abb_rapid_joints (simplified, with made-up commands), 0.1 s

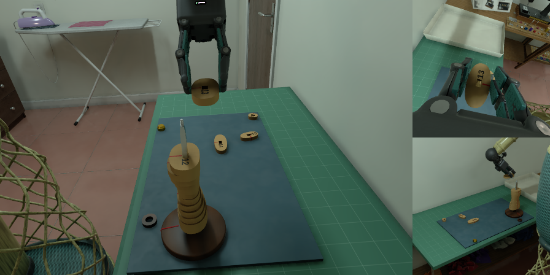R joints 120 20 42 108 99 93 -13, 680 -212 341, -5 -70 -71, -100 9 -1, 45. Torso joints 817. Camera 653 -638 498, 5 84 -54, 99 -9 -5
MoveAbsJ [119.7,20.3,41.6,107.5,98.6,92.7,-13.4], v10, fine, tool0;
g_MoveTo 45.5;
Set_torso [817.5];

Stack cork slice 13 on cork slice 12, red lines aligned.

MoveAbsJ [123.4,23.8,40.2,114.1,97.1,92.7,-13.4], v400, fine, tool0;
g_MoveTo 40.1;
